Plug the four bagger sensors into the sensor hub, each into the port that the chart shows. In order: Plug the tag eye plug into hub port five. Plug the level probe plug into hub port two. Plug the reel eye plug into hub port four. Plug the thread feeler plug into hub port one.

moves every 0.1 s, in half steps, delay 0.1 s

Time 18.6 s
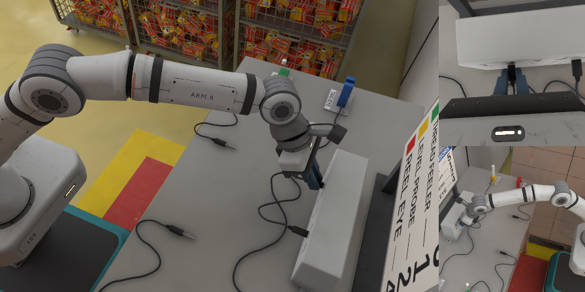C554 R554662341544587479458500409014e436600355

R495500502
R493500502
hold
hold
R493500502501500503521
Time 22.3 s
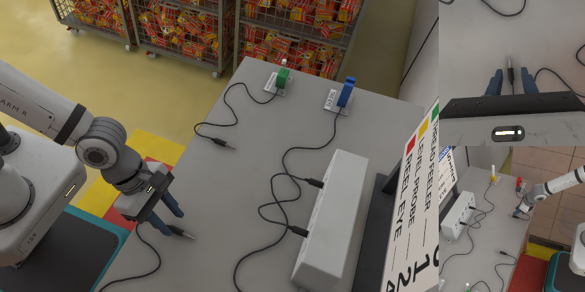C554 R478669322544587477454500411034e377567352

R501544504501496498500
R501532503
R500522500
R500510500
hold
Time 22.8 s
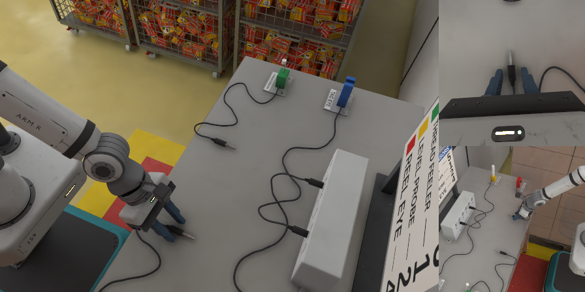C554 R478679322545587479456501410034e382568351

hold
R500502500500500500466
hold
hold
hold
hold
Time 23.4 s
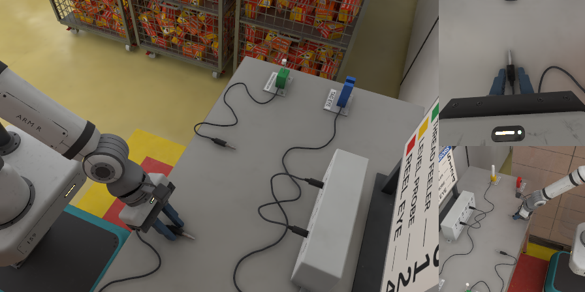C554 R478679322545587478456501410019e382568351

hold
R500498500
R504480501
R511458504
R535434510
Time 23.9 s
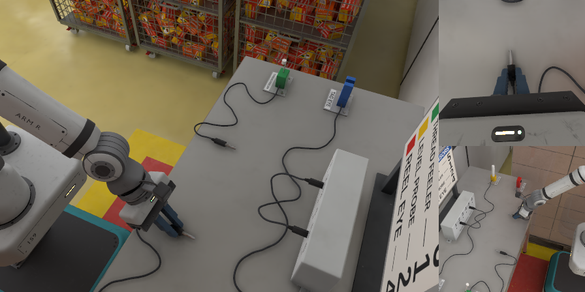C554 R479676323545587479456501410013e382568351

R558426516
R581434521499498502500
R593450523
R602466524
R605478521
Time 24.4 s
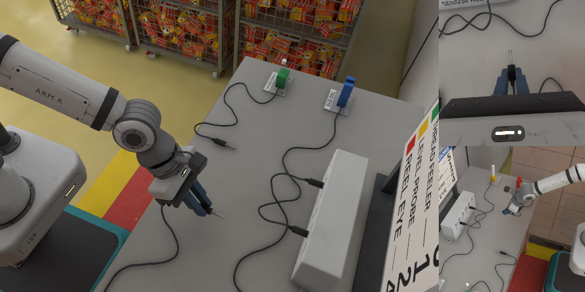C554 R497661327544587478457500410013e386569352

R608488518501498498500
R608496512
R604504506
R594510498
R573514491
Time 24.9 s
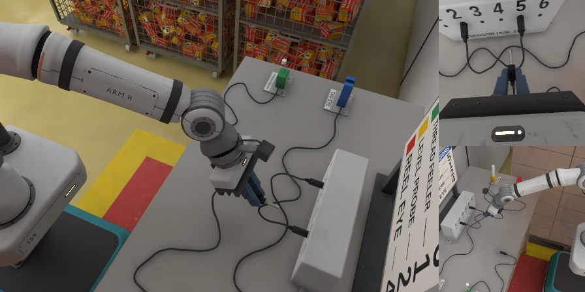C554 R524660330544587479457500410013e408578352

R548512489
R522506493
hold
hold
hold
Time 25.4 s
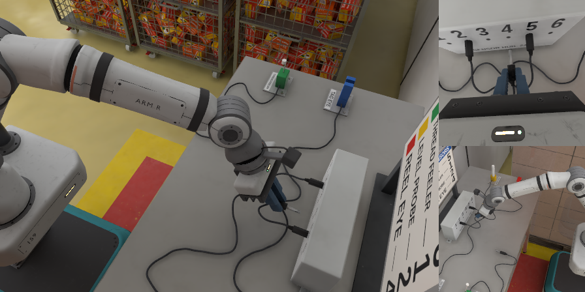C554 R533662329545587479457500410013e418584351

R515500494
R529500489
R532502488
R523500489499500497500
R518498491
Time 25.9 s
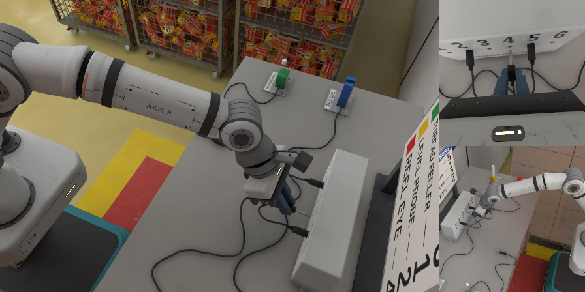C554 R538662327545587479457500410013e421587350

R520498492
R525500489
R528498486
R530500485
R533500484
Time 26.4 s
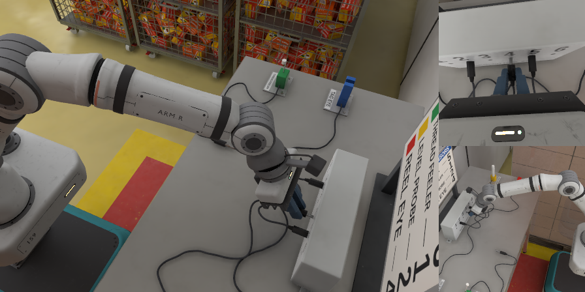C554 R543662324545587479457500410014e426591348

R528498486
R515498493
R503498499
R495498502
R493498502
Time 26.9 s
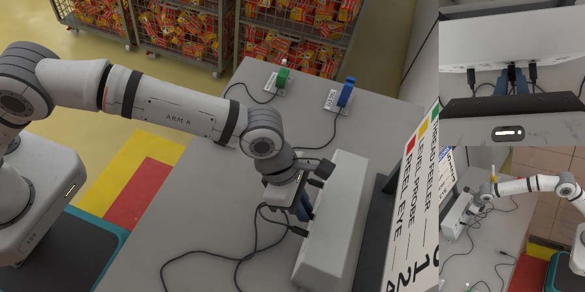C554 R545662323545587479457500410013e429593348

hold
hold
R493498502501500503521
hold
hold
hold
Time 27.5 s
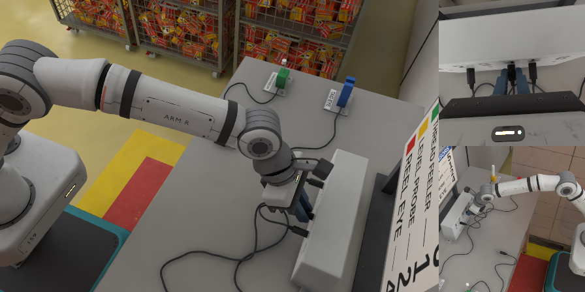C554 R545662323546586479458500409020e428592348

R499498502
hold
R499496502
R490482509
R478468520
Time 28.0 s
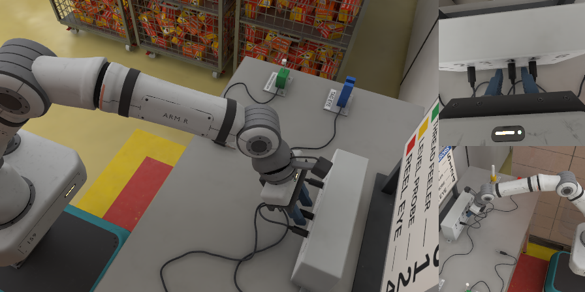C554 R544662324546587479457500409034e427592348

R459462547500498500500
R444468572
R436480588
R435492590
R435504590500498500500
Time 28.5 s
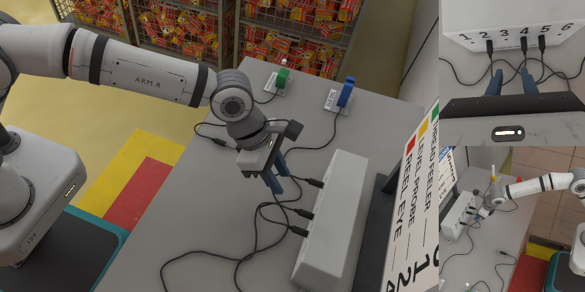C554 R532654339546586479458500409034e416583354

R435510590
R437514591
R439520591
R439526591499498502500
R439530587
